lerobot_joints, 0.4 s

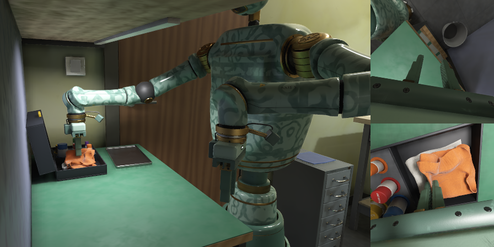R joints 58 31 -41 54 86 -110 47, 578 -366 67, 0 1 -100, 5 100 1, 3. L joints 66 67 -76 123 104 -102 34, 377 299 133, 1 0 -100, 80 60 1, 36. Torso joints 363. Base. Camera 764 761 404, -50 -84 -19, -86 50 3
{"right_j1.pos": 58.2, "right_j2.pos": 31.4, "right_j3.pos": -40.7, "right_j4.pos": 54.1, "right_j5.pos": 85.5, "right_j6.pos": -110.2, "right_j7.pos": 46.9, "right_grip.pos": 3, "left_j1.pos": 66.0, "left_j2.pos": 66.9, "left_j3.pos": -75.9, "left_j4.pos": 122.8, "left_j5.pos": 104.5, "left_j6.pos": -102.1, "left_j7.pos": 34.2, "left_grip.pos": 33, "t1.pos": 362.7, "forward.pos": 0.0, "left.pos": 0.0, "turn_left.pos": 0.0}

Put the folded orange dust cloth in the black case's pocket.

{"right_j1.pos": 57.5, "right_j2.pos": 30.5, "right_j3.pos": -40.8, "right_j4.pos": 48.5, "right_j5.pos": 81.9, "right_j6.pos": -104.2, "right_j7.pos": 40.7, "right_grip.pos": 0, "left_j1.pos": 66.0, "left_j2.pos": 66.9, "left_j3.pos": -75.9, "left_j4.pos": 122.8, "left_j5.pos": 104.5, "left_j6.pos": -102.1, "left_j7.pos": 34.2, "left_grip.pos": 33, "t1.pos": 362.7, "forward.pos": 0.0, "left.pos": 0.0, "turn_left.pos": 0.0}
